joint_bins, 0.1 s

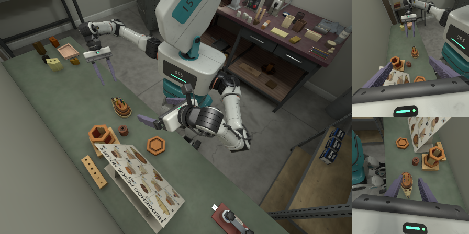R joints 111 97 -82 119 -57 88 -34, 349 -322 1094, 25 51 -82, 90 -44 0, 55. L joints 89 33 -36 83 120 -101 143, 435 79 1266, -11 -79 -60, -97 21 -10, 128. Torso joints 351. Base. Camera 717 319 1789, -48 -26 -84, -56 82 7

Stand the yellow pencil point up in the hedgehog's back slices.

129 128 129 127 129 130 128 119 128 128 128 128 128 128 128 255 128 128 128 128
